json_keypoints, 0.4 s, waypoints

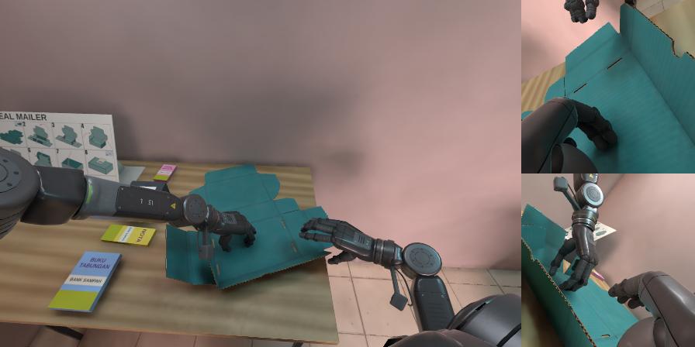R 303 -280 62, 47 43 -77, 56 53 64, 96, tips 15 -12 123, 21 106 124, 4 106 125, -13 107 122, -28 104 102. L 409 -84 17, 0 0 -100, -4 100 0, 40, tips 16 -18 124, 23 -73 125, 6 -73 125, -10 -40 66, -21 -39 60. Base. Camera 73 -29 613, 69 -25 -68, -34 -94 0
{"right": {"points": [246.9, -332.1, 154.7, 270.4, -310.8, 25.2, 335.9, -249.9, 99.0], "thumb": [14.8, -12.1, 123.0], "index": [21.1, 105.8, 124.2], "middle": [4.1, 106.3, 125.2], "ring": [-12.5, 106.7, 121.6], "little": [-28.1, 104.4, 102.2]}, "left": {"points": [409.3, -83.7, 136.8, 408.0, -53.7, 16.8, 410.5, -113.7, 16.8], "thumb": [15.7, -18.1, 123.7], "index": [23.5, -73.2, 124.7], "middle": [6.4, -73.2, 124.6], "ring": [-9.8, -40.2, 66.1], "little": [-21.1, -38.8, 59.7]}, "base": [0.0, 0.0, 0.000]}

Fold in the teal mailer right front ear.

{"right": {"points": [246.2, -310.4, 145.0, 271.5, -289.5, 15.8, 340.2, -233.3, 90.5], "thumb": [14.8, -12.1, 123.3], "index": [21.1, 105.6, 124.2], "middle": [4.2, 105.9, 125.0], "ring": [-12.6, 106.7, 121.6]}, "left": {"points": [407.7, -81.6, 126.5, 406.2, -49.9, 6.4, 408.5, -114.2, 6.6], "thumb": [14.6, -18.7, 124.1], "index": [23.5, -78.1, 125.7], "middle": [6.4, -77.1, 125.6], "ring": [-9.9, -40.2, 65.4], "little": [-20.7, -38.8, 60.0]}, "base": [0.0, -0.1, 0.000]}
